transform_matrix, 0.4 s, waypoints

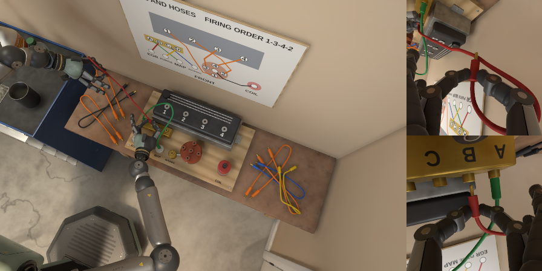R 731 -195 113, 90 29 -32, -27 96 9, 5, tips 0 -11 143, 23 78 145, 0 11 147, -23 78 145. L 807 22 276, 40 -64 -66, 83 55 -4, 4, tips 0 11 143, 23 -78 145, 0 -11 146, -23 -77 146. Base. Camera 430 -578 1309, 27 12 -96, 39 -92 0
right matrix: -0.335 -0.270 0.903 0.731 -0.002 0.958 0.286 -0.195 -0.942 0.094 -0.321 0.113; gripper: 0.005; thumb: 0.000 -0.011 0.143; index: 0.023 0.078 0.145; middle: 0.000 0.011 0.147; ring: -0.023 0.078 0.145
left matrix: -0.391 0.831 0.396 0.807 0.529 0.555 -0.642 0.022 -0.753 -0.042 -0.657 0.276; gripper: 0.004; thumb: 0.000 0.011 0.143; index: 0.023 -0.078 0.145; middle: 0.000 -0.011 0.146; ring: -0.023 -0.077 0.146
base: 0.000 0.000 0.000

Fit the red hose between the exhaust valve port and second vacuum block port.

right matrix: -0.320 -0.270 0.908 0.731 0.003 0.958 0.286 -0.196 -0.947 0.094 -0.306 0.113; gripper: 0.000; thumb: 0.000 0.025 0.116; middle: 0.000 -0.043 0.094
left matrix: -0.391 0.830 0.397 0.808 0.530 0.556 -0.641 0.022 -0.753 -0.040 -0.657 0.276; gripper: 0.000; thumb: 0.000 -0.025 0.116; middle: 0.000 0.043 0.093; ring: -0.023 -0.076 0.146
